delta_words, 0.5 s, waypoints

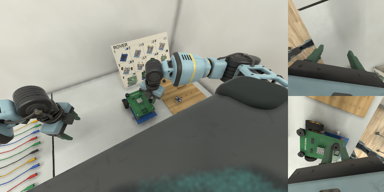R 39 497 335, 0 100 0, 85 0 -53, 23. L -309 461 166, 0 100 1, 1 -1 100, 78. Base. Camera 1372, 0 81 59, 100 0 0

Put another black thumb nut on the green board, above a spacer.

R left 54 up 19 near 49 ccw 56 close 23 L right 0 tipright 1 B500500500
